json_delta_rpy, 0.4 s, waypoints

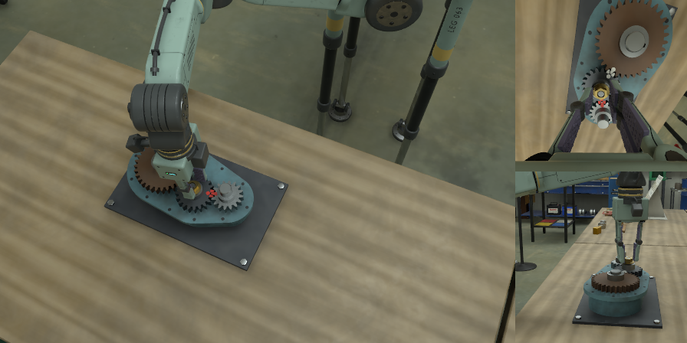R 722 -221 118, 0 0 -100, -98 -20 0, 27. Camera 1023 90 939, -40 -22 -89, -39 92 -6

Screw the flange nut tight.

{"arm": {"position": {"x": 0.8, "y": 0.4, "z": 0.5}, "rotation": {"roll": 0.0, "pitch": 0.0, "yaw": 56.1}}}
